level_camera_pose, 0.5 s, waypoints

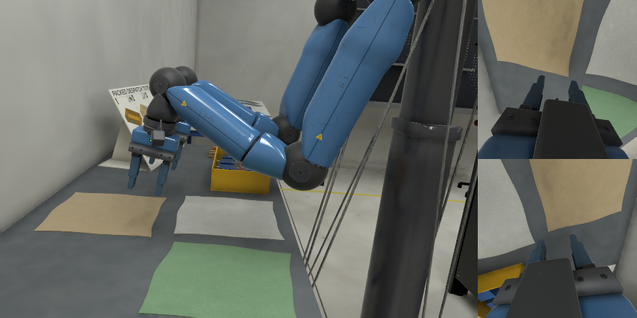R -183 284 1025, -20 98 0, -98 -20 0, 50. L -183 283 817, -19 98 0, 98 19 0, 50. Base. Camera 1193, 2 25 97, 100 -7 0
R454571506480598500402480500050 L454571454481598500598519500050 B500500500

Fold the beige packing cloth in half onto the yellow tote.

R428585503498600500400498496050 L429585455498600500600502503050
